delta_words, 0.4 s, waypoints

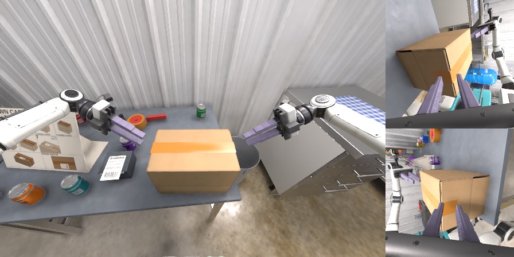R 216 386 317, -86 48 -17, 50 85 -13, 30. L -196 368 307, 85 44 -28, 45 -89 -6, 35. Base. Head 0 46. Camera 1363, 0 72 70, 100 0 0

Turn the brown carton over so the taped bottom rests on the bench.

R left 13 down 10 near 62 tipaway 8 cw 12 tipleft 21 L right 4 down 20 near 50 tipaway 1 ccw 16 tipright 19 close 6 B500500500
